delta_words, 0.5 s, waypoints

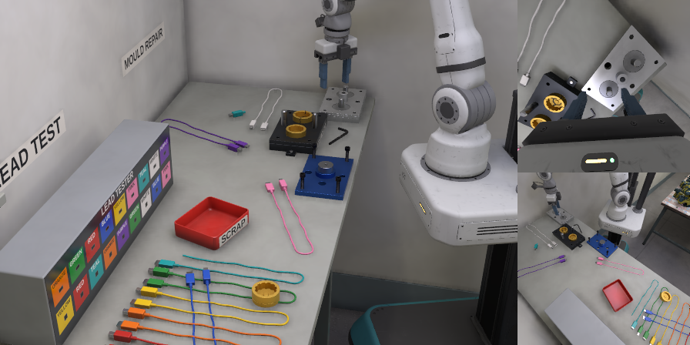R 203 783 1920, 0 100 0, 86 0 51, 64. Camera 881, 0 49 87, 100 1 0

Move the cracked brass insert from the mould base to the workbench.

R left 42 down 1 near 45 ccw 62
